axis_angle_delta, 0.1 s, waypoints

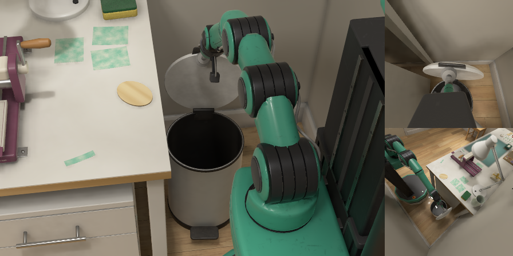R 99 -713 590, 4 -59 -80, -100 -5 -1, 40. Camera 326 676 1880, -9 -65 -75, -99 14 0

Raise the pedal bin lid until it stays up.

position: -0.1 -0.9 0.0; rotation: -0.27 0.70 0.66 0.6
